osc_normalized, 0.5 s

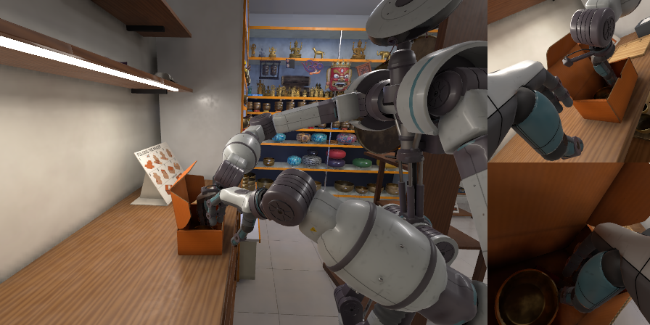R 677 -42 879, 0 0 -100, 64 -76 0, 18, tips 22 40 153, 29 80 154, 6 78 154. L 576 233 1010, 31 -29 -91, -66 62 -42, 57, tips 21 -20 153, 30 -97 155, 6 -97 155. Base. Camera 528 796 1316, 1 -98 -22, -100 -2 3

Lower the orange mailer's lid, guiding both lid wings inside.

[-0.140, -0.085, 0.529, -0.004, 0.008, 0.177, 0.71, 0.000, 0.000, 0.000, 0.000, -0.003, 0.006, 0.000, 0.000, 0.000, 0.000, 0.000, 0.000, 0.000, 0.000, 0.000, -0.16, 0.000, 0.016, 0.000, 0.000, -0.018, 0.000, 0.000, -0.014, 0.000, 0.000, 0.000, 0.000]
